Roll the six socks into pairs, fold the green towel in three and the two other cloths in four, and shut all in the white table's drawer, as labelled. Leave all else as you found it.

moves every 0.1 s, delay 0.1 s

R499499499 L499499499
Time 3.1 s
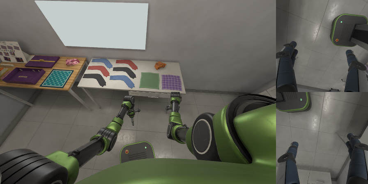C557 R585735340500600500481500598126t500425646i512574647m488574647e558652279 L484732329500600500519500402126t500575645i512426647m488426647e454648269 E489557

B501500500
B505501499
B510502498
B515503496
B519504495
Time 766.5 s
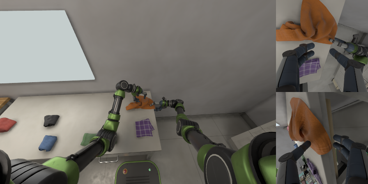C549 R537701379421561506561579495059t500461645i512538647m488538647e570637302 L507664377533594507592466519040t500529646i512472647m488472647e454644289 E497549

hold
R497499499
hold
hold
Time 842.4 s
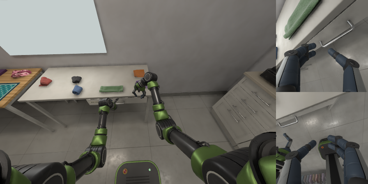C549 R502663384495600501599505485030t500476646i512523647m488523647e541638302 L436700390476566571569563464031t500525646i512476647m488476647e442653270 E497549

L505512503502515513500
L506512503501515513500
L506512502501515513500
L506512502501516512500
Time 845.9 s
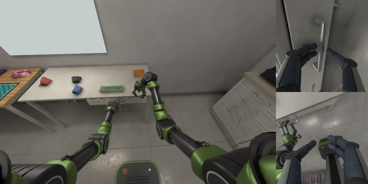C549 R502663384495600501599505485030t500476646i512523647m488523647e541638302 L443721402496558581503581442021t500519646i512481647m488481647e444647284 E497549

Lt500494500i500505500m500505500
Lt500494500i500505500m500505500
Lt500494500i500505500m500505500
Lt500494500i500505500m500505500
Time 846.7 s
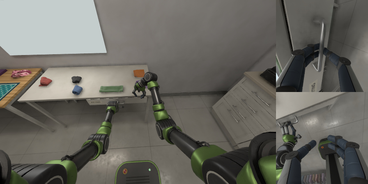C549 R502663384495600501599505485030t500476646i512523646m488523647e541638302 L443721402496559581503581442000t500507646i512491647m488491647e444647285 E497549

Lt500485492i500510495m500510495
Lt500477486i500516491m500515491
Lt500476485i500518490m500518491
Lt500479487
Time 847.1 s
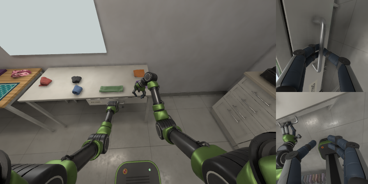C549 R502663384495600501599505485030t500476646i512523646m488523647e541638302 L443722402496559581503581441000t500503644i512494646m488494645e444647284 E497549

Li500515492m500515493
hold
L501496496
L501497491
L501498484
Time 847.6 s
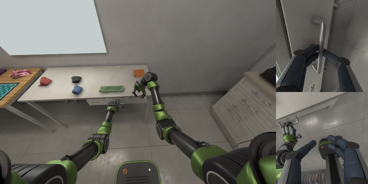C549 R502663384495600501599505485030t500476646i512523646m488523647e541638301 L443722401496559581503581441000t500502643i512495645m488496645e444647284 E497549

L502498476
L502498471
L502497469t500482489
L502497469
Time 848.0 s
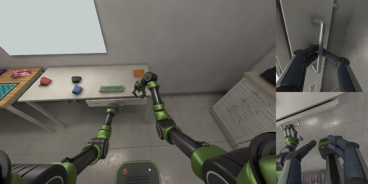C549 R502663384495600501599505485030t500476646i512523646m488523647e541638301 L443722396496559581503581441000t500501643i512495645m488496645e444650278 E497549

L502497469
L502497469
L502497468
L502497468500500500500
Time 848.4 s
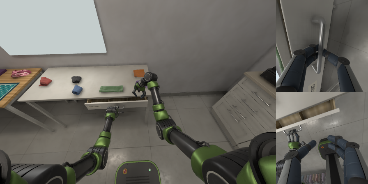C549 R502663384495600501599505485030t500476646i512523647m488523647e541638302 L444722385496559581503581441000t500501643i512495645m488496645e445654265 E497549

L502497468i500515492
L502497468499500500500
L502497468
L502497468t500482490
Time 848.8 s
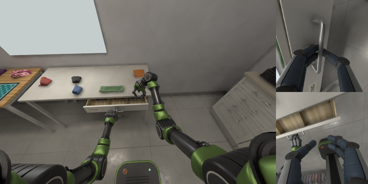C549 R502663384495600501599505485030t500476646i512523646m488523647e541638302 L444722377496559580503581441000t500501643i512495645m488496645e445656258 E497549

L502497468499500500500
L502497468
L502497469499500500500
L502497469499500500500
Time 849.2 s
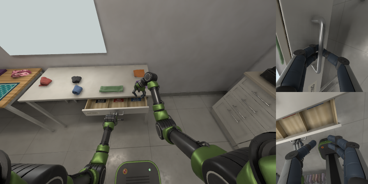C549 R502663384495600501599505485030t500476646i512523646m488523647e541638302 L445722367496560580503580440000t500501643i512495645m488496645e444657248 E497549

L502497469498500500500
L502497468498500500500
L502497468498500500500
L502497468498500500500
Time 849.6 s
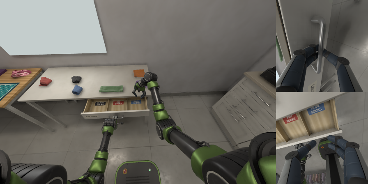C549 R502663384495600501599505485030t500476646i512523646m488523647e541638302 L445722357496562578504578438000t500501643i512495645m488496645e444658238 E497549

L502497468498500500500
L502497468498500500500
L502497469498500500500m500515492
L501497472498500500500
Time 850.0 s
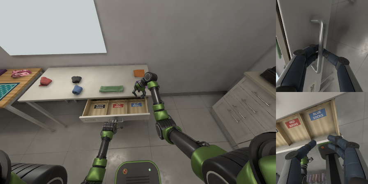C549 R502663384495600501599505485030t500476646i512523647m488523647e541638302 L446722348496564577504577436000t500501643i512495645m488496645e444657231 E497549

L501497477
L501497484499500500500
hold
L500497495
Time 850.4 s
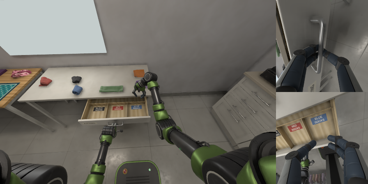C549 R502663384495600501599505485030t500476646i512523647m488523647e541638302 L446722341496566575504575434000t500501643i512495645m488496645e443656225 E497549

hold
hold
L500497498
L500497500 B498500500
L500497502 B496500500
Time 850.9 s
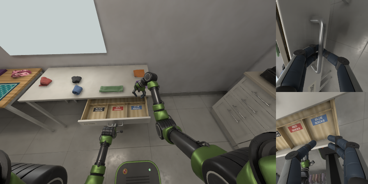C549 R502663384495600501599505485030t500476646i512523647m488523647e541638302 L446722340496566575504575434000t500501643i512495645m488496645e443656225 E497549

L500497504 B494500500
L500497506 B493500500
L499497509 B491500500
L499497512 B489500500
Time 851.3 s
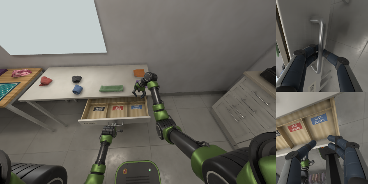C549 R502663384495600501599505485030t500476646i512523646m488523647e541638302 L446722342496566575504575434000t500501643i512495645m488496645e443657227 E497549

L499497514 B487500500
L499497515 B486500500
L499497516 B485500500
L499497517 B484500500
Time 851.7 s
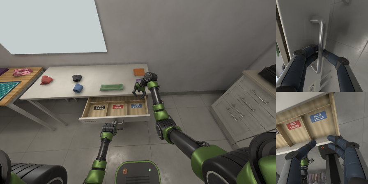C549 R502663384495600501599505485030t500476646i512523647m488523647e541638302 L446722346496566575504575434000t500501643i512495645m488496645e444657231 E497549

L499497519 B483500500
L499497519 B483500500
L499497519 B483500500
L499497520 B483500500
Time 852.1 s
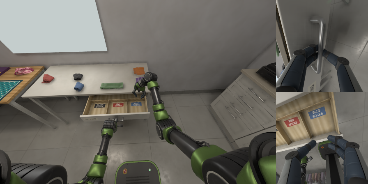C549 R502663384495600501599505485030t500476646i512523646m488523647e541638302 L445722353496566575504575434000t500501643i512495645m488496645e444658237 E497549

L499497520 B483500500
L499497519 B484500500
L499497518 B484500500
L499497517 B485500499
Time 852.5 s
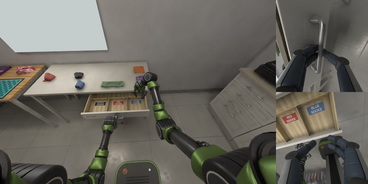C549 R502663384495600501599505485030t500476646i512523647m488523647e541638301 L445722361496566575504575434000t500501643i512496645m488496645e444658245 E497549

L499497516 B486500499
L499496514 B488499500
L500496513 B490499500
L500496511 B491500500
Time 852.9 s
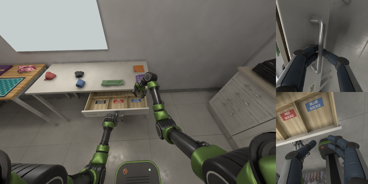C549 R502663384495600501599505485030t500476646i512523646m488523647e541638302 L445722366496566575504575434000t500501643i512496645m488496645e445657250 E497549

L500497509 B493500500
L500496507 B494500500
L500496505
hold
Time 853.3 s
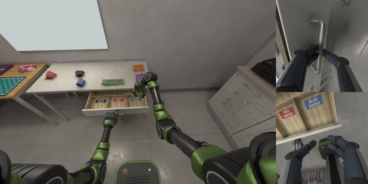C549 R502663384495600501599505485030t500476646i512523647m488523647e541638302 L444722369496566575504575434000t500501643i512496644m488496645e445657254 E497549

hold
hold
Li500514493
Lt500480487
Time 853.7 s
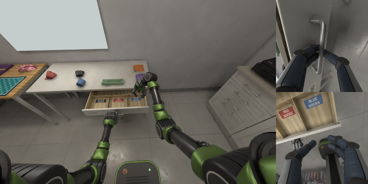C549 R502663384495600501599505485030t500476646i512523646m488523647e541638302 L444722369496566575504575434000t500501643i512497644m488497644e445657254 E497549

hold
hold
L500499499
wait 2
Lt500481488
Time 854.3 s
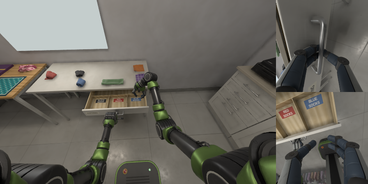C549 R502663384495600501599505485030t500476646i512523647m488523647e541638302 L444722369496566575504575434000t500500643i512497644m488497644e444657254 E497549

hold
L501498497
L501498493
L501498488
L501498481
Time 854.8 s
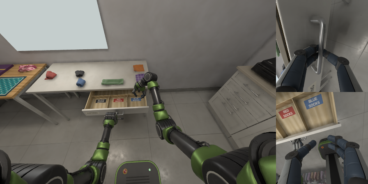C549 R502663384495600501599505485030t500476646i512523646m488523647e541638302 L444722369496566575504575434000t500500643i512497645m488497644e444657253 E497549

L502498476
L502498473
L502498473
L502498474
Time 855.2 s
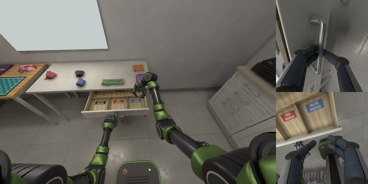C549 R502663384495600501599505485030t500476646i512523646m488523647e541638302 L445722361496566575504575434000t500500643i512497645m488497644e444658245 E497549

L502498474
L502498474
L502498474
L502498473
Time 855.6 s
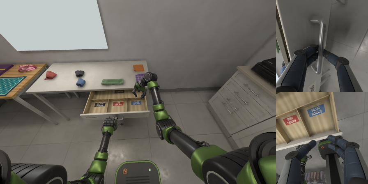C549 R502663384495600501599505485030t500476646i512523647m488523647e541638302 L445722354496566575504575434000t500500643i512497645m488497644e444658238 E497549

L502498475
L501498479
L501498485
hold
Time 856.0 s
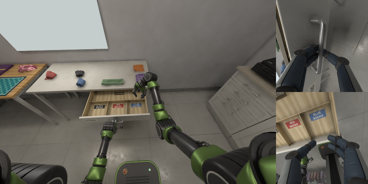C549 R502663384495600501599505485030t500476646i512523646m488523647e541638302 L446722348496566575504575434000t500500643i512497645m488497644e444657233 E497549

hold
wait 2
L501498491499500500500
L501498486
L501498486
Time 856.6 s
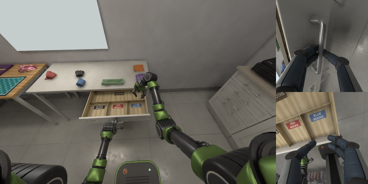C549 R502663384495600501599505485030t500476646i512523646m488523647e541638302 L446722347496566575504575434000t500500643i512497645m488497644e444657231 E497549

L501498490499500500500
hold
hold
hold
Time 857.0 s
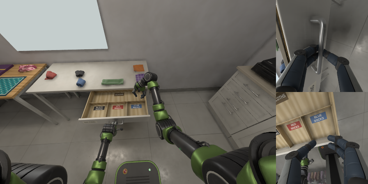C549 R502663384495600501599505485030t500476646i512523646m488523647e541638302 L446722344496567574504575433000t500500643i512497645m488497644e444657230 E497549

L501498491
L501498486499500500500
L501498486
hold
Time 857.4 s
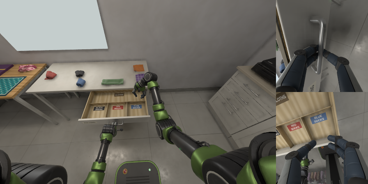C549 R502663384495600501599505485030t500476646i512523647m488523647e541638302 L446722342496567574504574433000t500500643i512497645m488497644e444657227 E497549

hold
hold
hold
L501498491499500500500
L501498486
